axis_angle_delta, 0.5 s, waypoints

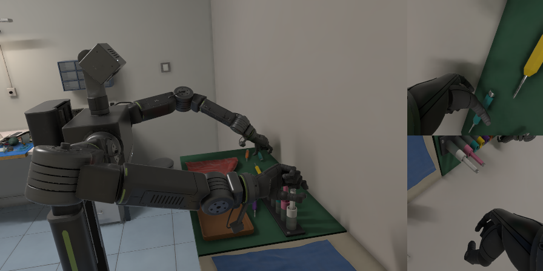R 560 -483 242, 84 -54 -4, 54 84 2, 13, tips 14 22 91, 14 57 92, 6 37 63, -8 34 55, -18 33 50. L 695 218 31, 10 40 -91, -97 24 0, 36, tips 16 -7 103, 13 -74 99, 5 -37 63, -8 -34 56, -18 -33 50. Base. Camera 288 -980 564, 11 94 -32, 99 -14 -7

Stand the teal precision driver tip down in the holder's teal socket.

right position: 0.0 0.0 0.0; rotation: -0.54 -0.84 0.00 0.6; gripper: 1.3; thumb: 0.0 0.0 0.0; index: 0.0 0.0 0.0; middle: 0.0 0.0 0.0; ring: 0.0 0.0 0.0; little: 0.1 -0.1 -0.1
left position: 0.1 -0.2 -3.1; rotation: 0.00 0.02 1.00 3.5; gripper: 3.0; thumb: -0.3 -0.1 -1.1; index: 0.1 1.3 -0.8; middle: 0.0 0.0 0.0; ring: 0.0 0.0 0.0; little: 0.0 0.0 0.0
base: 0.0 -0.1 0.0
